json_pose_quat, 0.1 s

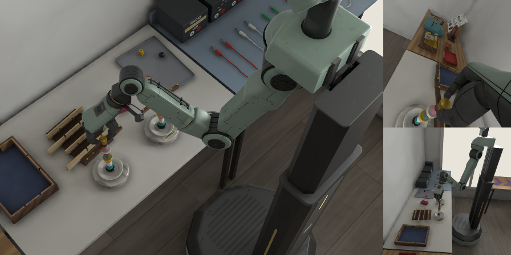R 453 364 254, -1 0 -100, 40 92 -1, 13, tips 19 34 149, 21 78 150, 8 53 85, -13 50 75. Base. Camera -325 785 1726, 35 -38 -85, -71 -71 2
{"arm": {"position": [0.453, 0.364, 0.254], "rotation": [0.003, -0.202, -0.979, 0.002], "gripper": 0.013, "thumb": [0.019, 0.034, 0.149], "index": [0.021, 0.078, 0.150], "middle": [0.008, 0.053, 0.085], "ring": [-0.013, 0.050, 0.075]}, "base": [0.000, 0.000, 0.000]}

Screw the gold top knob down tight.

{"arm": {"gripper": 0.016, "thumb": [0.013, 0.032, 0.149], "index": [0.027, 0.080, 0.150]}}
